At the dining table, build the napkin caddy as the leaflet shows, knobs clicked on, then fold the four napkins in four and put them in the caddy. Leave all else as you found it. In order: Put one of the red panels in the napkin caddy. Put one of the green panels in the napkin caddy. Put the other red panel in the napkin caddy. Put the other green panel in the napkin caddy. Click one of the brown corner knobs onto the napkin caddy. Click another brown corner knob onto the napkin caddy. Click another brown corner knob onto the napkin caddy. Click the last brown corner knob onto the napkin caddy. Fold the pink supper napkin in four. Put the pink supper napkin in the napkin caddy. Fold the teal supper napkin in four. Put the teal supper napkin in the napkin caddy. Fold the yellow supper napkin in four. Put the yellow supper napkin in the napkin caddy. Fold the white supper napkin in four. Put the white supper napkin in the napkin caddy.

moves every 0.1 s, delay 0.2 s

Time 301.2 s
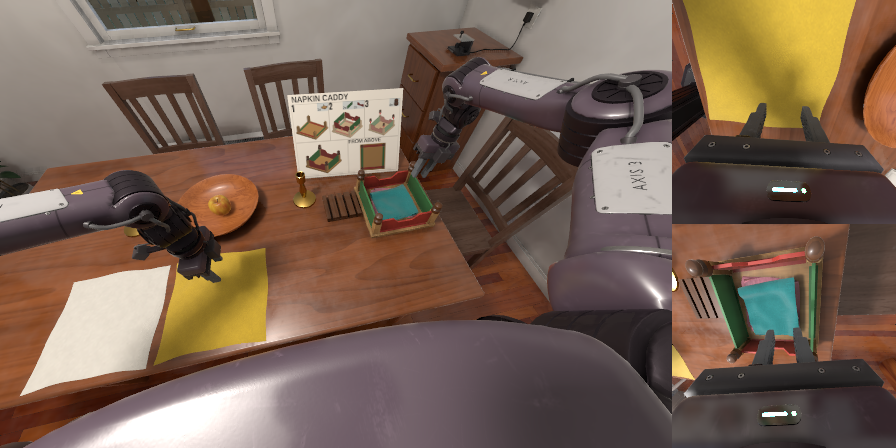C556 R568630385479598496596521519026e584540314 L421642309500600500480500598049e375539257 E488556

B501517500
hold
hold
hold
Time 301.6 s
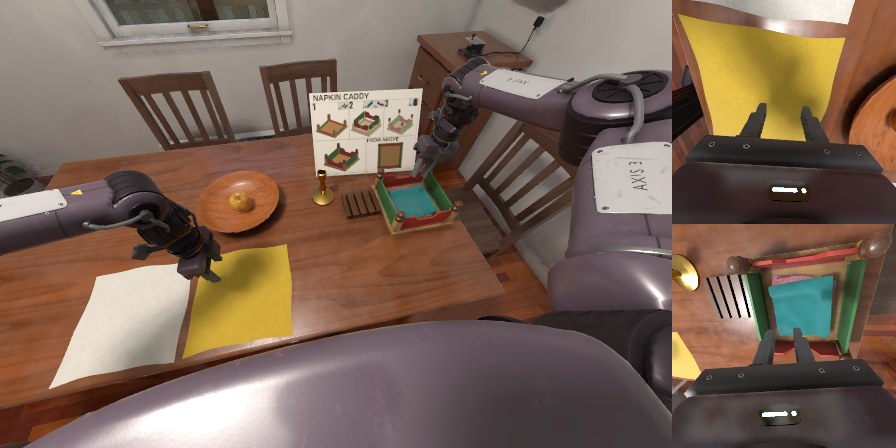C556 R571629385481598496596519520026e593540315 L424643309502600500480500598049e384539260 E488556

hold
hold
hold
hold
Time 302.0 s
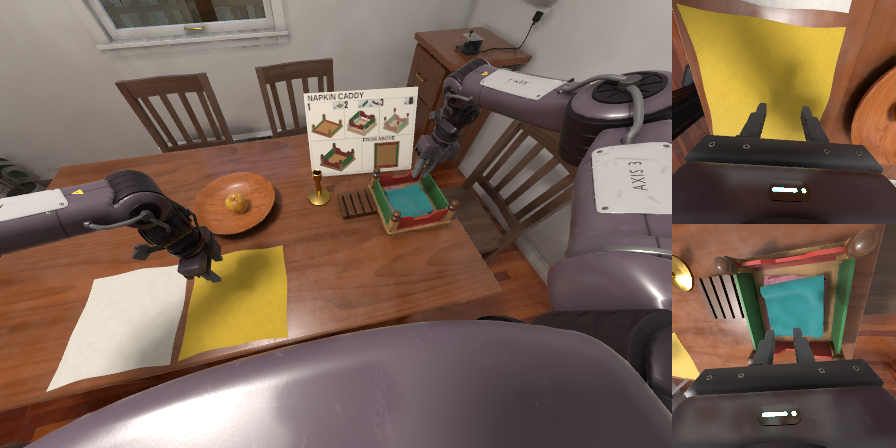C556 R569630385480598496596521519026e588540314 L422642309500600500480500598049e379539258 E488556

hold
hold
R497499493500502499500 L500499499
R491499487500504498505 L498500498
